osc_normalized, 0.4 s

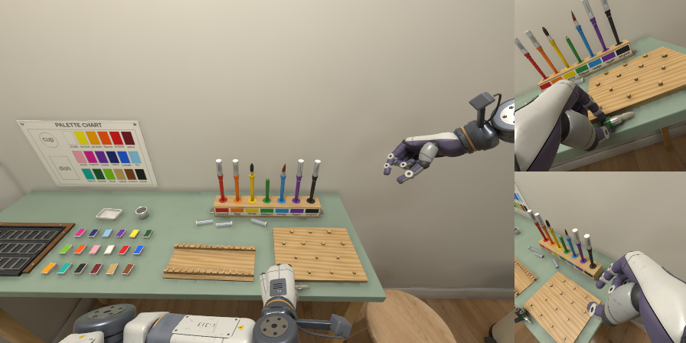R 585 -333 262, -25 57 -79, 95 31 -8, 13, tips 15 27 125, 15 67 126, 6 43 74, -10 40 66, -21 39 59. L 436 -77 20, 37 -23 -90, -93 -10 -35, 0, tips 15 -36 124, 16 -58 125, 7 -44 64, -10 -41 57, -21 -40 52. Base. Camera 139 1 558, 84 1 -55, 1 -100 0

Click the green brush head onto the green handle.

[0.000, 0.000, 0.000, 0.000, 0.000, 0.000, 0.73, 0.000, 0.000, 0.000, 0.000, 0.000, 0.000, 0.000, 0.000, 0.000, 0.000, 0.000, 0.000, 0.000, 0.000, 0.000, 0.006, -0.005, 0.031, 0.000, 0.000, 0.000, 1.00, 0.000, 0.000, 0.000, 0.000, 0.000, 0.000, 0.000, 0.000, 0.000, 0.000, 0.000, 0.000, -0.003, -0.009, -0.007, 0.000, 0.000, 0.000]
